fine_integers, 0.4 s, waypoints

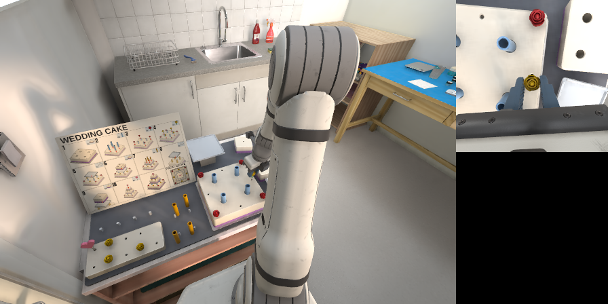R 457 -165 127, 21 4 -98, 20 -98 0, 24. Base. Camera 0 120 744, 68 -26 -69, -36 -93 0
45661,-16547,12684,-30883,-3169,-3271,2389,0,0,0

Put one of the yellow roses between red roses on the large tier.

45925,-16580,11315,-31061,-3246,-4250,2099,2,0,0
